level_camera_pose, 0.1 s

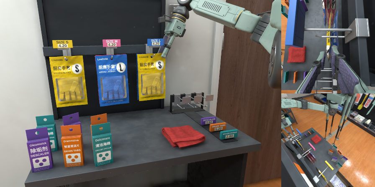R 102 54 880, -41 91 -10, -24 0 97, 14. Base. Camera 1056, 0 26 97, 100 2 0
R525513470459591490476500597014 B500500500

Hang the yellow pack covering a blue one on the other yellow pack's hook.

R526513470459591490476500597000
